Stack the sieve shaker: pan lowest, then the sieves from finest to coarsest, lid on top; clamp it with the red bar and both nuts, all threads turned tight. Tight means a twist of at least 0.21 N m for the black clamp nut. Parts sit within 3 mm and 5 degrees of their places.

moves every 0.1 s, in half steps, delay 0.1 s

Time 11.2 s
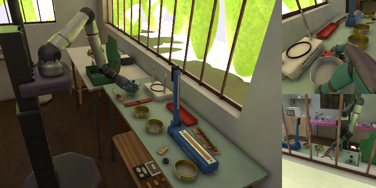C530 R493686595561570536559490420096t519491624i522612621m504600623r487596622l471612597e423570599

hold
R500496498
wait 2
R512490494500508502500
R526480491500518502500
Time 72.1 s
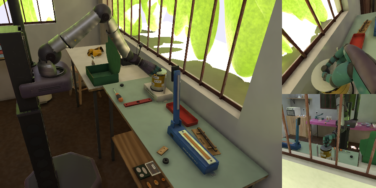C530 R539655602568554550560500420007t516530624i516560626m506545562r490543556l478542551e453559558

R500504498
R500506496496502500500
R500510496
R498512496
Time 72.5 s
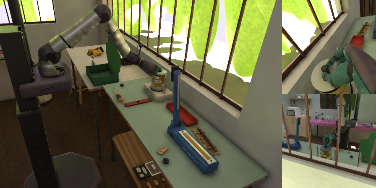C530 R539656602568556548560497420007t516530624i516560626m506545562r490543556l478542551e453559560

R498514498
R498510498
hold
hold
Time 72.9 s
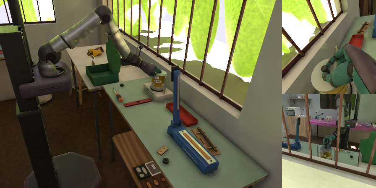C530 R539659602568556548559497419007t516530624i516560626m506545562r490543556l478542551e454561560

Rt500508498i502491497
hold
Rt500504499i501495498
Rt500501500i499500500
Rt500498500i499502500
Rt500496500i499504500
Rt499489500i499513499m500500502r500499502l500499501
R500498498m500497504r500497503l501498505
Rt499496501i500508500m500499505r500499505l500499503
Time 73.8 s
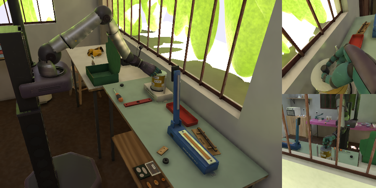C530 R539659602568556548559497419014t516526624i515565626m506545563r490543556l478542551e454561560

Rm500500506r500499503l501498505
Rm500500506r500500502l500500503
Rt500501500i500499500m500500506r500500502
Rm500500502r500500502l500500502
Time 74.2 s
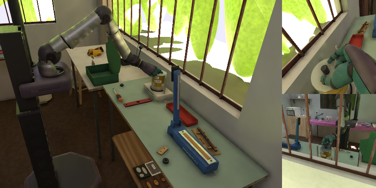C530 R539659602568556548559497419022t515521625i515573626m506544570r490541561l478540556e454561560

Rm500500502r500500502
Rm500500502r500500502
Rr500500502l500500501
R496496496r500500502
R486482488r500500502
